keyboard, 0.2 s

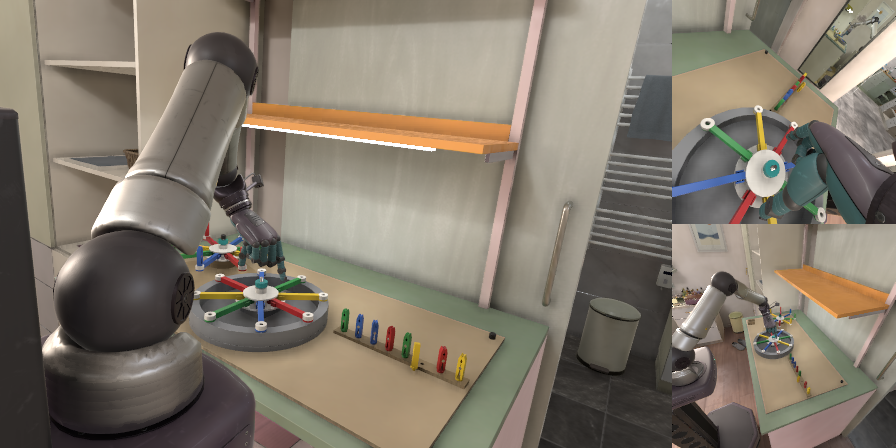R -137 359 908, -1 100 8, 88 5 -47, 70, tips 15 -10 123, 16 105 124, 6 44 78, -10 40 66, -22 39 60. Base. Camera 483, 2 26 97, 100 -8 0

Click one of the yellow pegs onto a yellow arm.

> middle 0 1 -4
